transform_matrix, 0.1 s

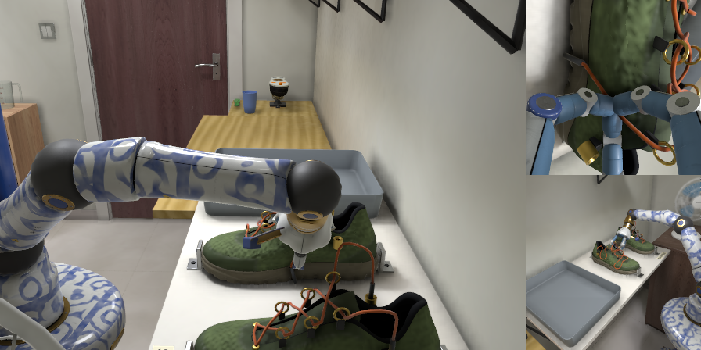R 595 60 1159, -9 70 -71, 2 72 70, 0, tips 0 -6 135, 7 3 134, -8 3 135. Base. Camera 642 -643 1567, -15 92 -37, 99 17 1
matrix: -0.995 0.021 -0.094 0.595 -0.050 0.716 0.696 0.060 0.082 0.697 -0.712 1.159; gripper: 0.000; thumb: 0.000 -0.006 0.135; index: 0.007 0.003 0.134; middle: -0.008 0.003 0.135
base: 0.000 0.000 0.000

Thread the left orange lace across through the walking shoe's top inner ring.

matrix: -0.995 0.021 -0.095 0.595 -0.051 0.718 0.695 0.063 0.083 0.696 -0.713 1.158; thumb: 0.000 0.004 0.128; index: -0.005 -0.003 0.125; middle: 0.005 -0.003 0.125
